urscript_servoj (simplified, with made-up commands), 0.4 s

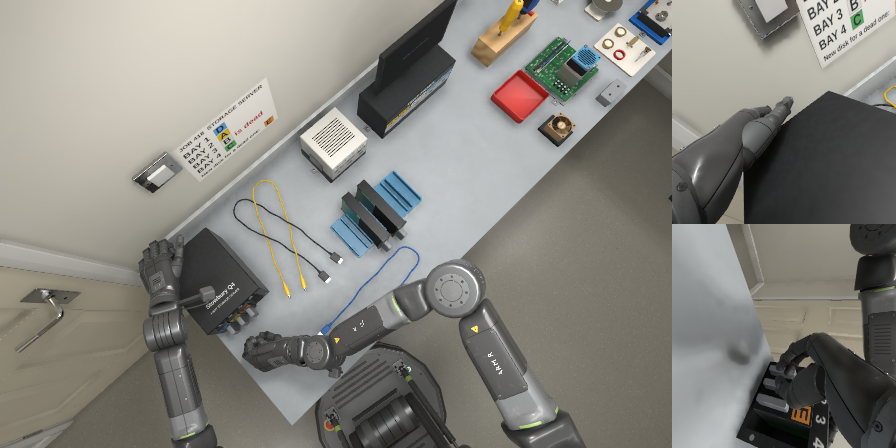R joints 92 10 -119 98 16 -28 28, 475 131 72, 70 13 -70, -18 98 0, 7, tips 17 41 120, 23 63 124, 6 63 123, -10 40 63, -21 40 57. L joints 58 20 -37 58 32 -47 21, 733 201 107, 30 -15 -94, -95 2 -30, 0, tips 65 -96 80, 23 -76 103, 5 -84 111, -13 -78 106, -31 -64 90. Torso joints 340. Base. Camera 419 -53 1069, 19 -12 -97, -54 -84 0
right: servoj([1.5974, 0.1716, -2.0714, 1.7121, 0.2843, -0.4864, 0.4881])
right: rq_move(237)
right: set_thumb([0.017, 0.041, 0.120])
right: set_index([0.023, 0.063, 0.124])
right: set_middle([0.006, 0.063, 0.123])
right: set_ring([-0.010, 0.040, 0.063])
right: set_little([-0.021, 0.040, 0.057])
left: servoj([1.0087, 0.3500, -0.6521, 1.0059, 0.5650, -0.8129, 0.3726])
left: rq_move(255)
left: set_thumb([0.065, -0.096, 0.080])
left: set_index([0.023, -0.076, 0.103])
left: set_middle([0.005, -0.084, 0.111])
left: set_ring([-0.013, -0.078, 0.106])
left: set_little([-0.031, -0.064, 0.090])
set_torso([0.340])
set_base([0.000, 0.000, 0.0000])

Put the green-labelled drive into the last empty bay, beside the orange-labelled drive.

right: servoj([1.7280, 0.4227, -2.1219, 1.9463, 0.3278, -0.4308, 0.4453])
right: rq_move(164)
right: set_thumb([0.015, 0.022, 0.124])
right: set_index([0.024, 0.071, 0.126])
right: set_middle([0.006, 0.072, 0.125])
right: set_ring([-0.010, 0.040, 0.066])
right: set_little([-0.021, 0.039, 0.059])
left: servoj([1.0150, 0.3448, -0.6519, 0.9908, 0.5661, -0.8056, 0.3680])
left: set_thumb([0.065, -0.096, 0.079])
left: set_index([0.023, -0.080, 0.105])
left: set_little([-0.032, -0.068, 0.091])
